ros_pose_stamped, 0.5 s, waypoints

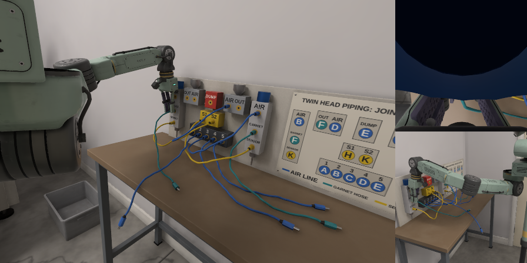R 794 309 179, 19 0 -98, 1 -100 0, 13. Base. Camera 166 -353 353, 76 58 -29, 63 -77 8
pose: {position: {x: 0.7936, y: 0.3089, z: 0.1789}, orientation: {x: -0.995, y: -0.007, z: -0.098, w: 0.001}}
gripper: {position: 0.0135}
base: {forward: 0.0000, left: 0.0000, turn_left: 0.000}

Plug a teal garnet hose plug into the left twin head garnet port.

pose: {position: {x: 0.7930, y: 0.3089, z: 0.1788}, orientation: {x: -0.995, y: -0.007, z: -0.098, w: 0.001}}
gripper: {position: 0.0237}
base: {forward: -0.0004, left: -0.0001, turn_left: 0.000}
